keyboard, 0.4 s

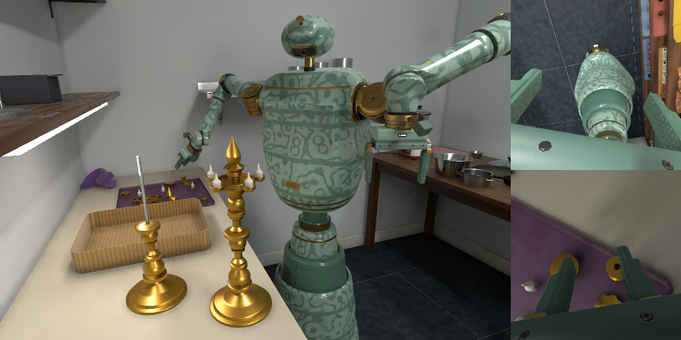R -388 416 1532, -62 71 34, 48 1 87, 45. L 324 239 711, 0 100 1, -99 0 11, 110. Base. Camera 523, -1 28 96, 100 3 0

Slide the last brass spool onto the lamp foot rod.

R> d1 f14 w15 e2
